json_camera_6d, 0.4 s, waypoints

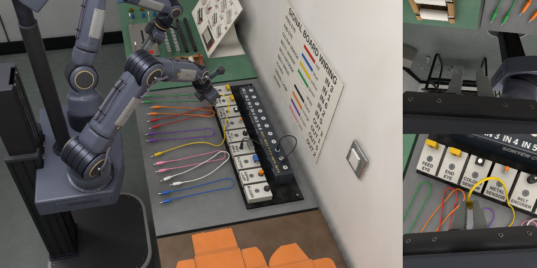R 44 -131 1753, 27 39 88, 61 63 -47, 10. L -241 -363 1839, -57 64 51, 21 72 -66, 22. Base. Camera 1328, 3 -68 -73
{"right": {"position": [0.044, -0.131, 1.753], "rotation": [0.743, -0.666, 0.071, 0.613, 0.634, -0.471], "gripper": 0.010}, "left": {"position": [-0.241, -0.363, 1.839], "rotation": [0.791, 0.270, 0.549, 0.212, 0.721, -0.660], "gripper": 0.022}, "base": [0.000, 0.000, 0.000]}

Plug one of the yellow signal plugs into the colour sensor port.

{"right": {"position": [0.098, -0.131, 1.798], "rotation": [0.607, -0.780, -0.151, 0.635, 0.590, -0.498], "gripper": 0.000}, "left": {"position": [-0.241, -0.363, 1.840], "rotation": [0.791, 0.268, 0.549, 0.212, 0.722, -0.658], "gripper": 0.022}, "base": [0.000, 0.000, 0.000]}
